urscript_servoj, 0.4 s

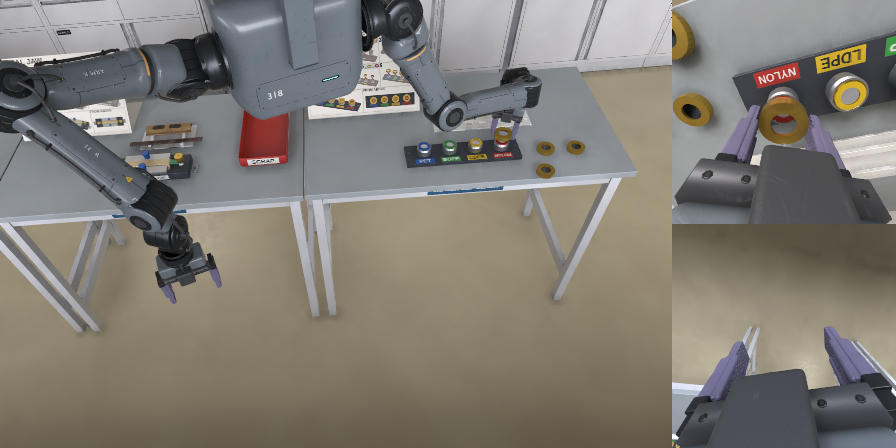R joints -40 122 7 130 -47 -2 142, 322 -382 284, 0 0 -100, 0 -100 0, 94. L joints 6 20 93 68 74 -82 148, -15 690 79, 0 0 -100, -70 -71 0, 57. Torso joints 654. Base. Camera 1060 -261 1265, -61 19 -77, 37 93 -6
servoj([-0.6958, 2.1220, 0.1274, 2.2624, -0.8192, -0.0430, 2.4800]) # right
rq_move(0) # right
servoj([0.1117, 0.3501, 1.6316, 1.1893, 1.2998, -1.4298, 2.5831]) # left
rq_move(102) # left
set_torso([0.654])
set_base([0.000, 0.000, 0.0000])

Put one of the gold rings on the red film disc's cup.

servoj([0.1498, 0.3660, 1.6900, 1.1415, 1.2232, -1.3638, 2.6093]) # left
rq_move(123) # left
